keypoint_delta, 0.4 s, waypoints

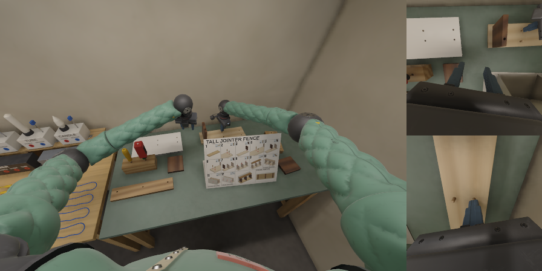R 142 809 799, 0 100 0, -44 0 90, 0. L -87 616 625, 2 97 26, 100 0 -7, 45. Base. Camera 861, 0 74 67, 100 0 0

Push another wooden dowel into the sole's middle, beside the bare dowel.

R500518499500501499500501499 L500500500500500500500500500 B500500500
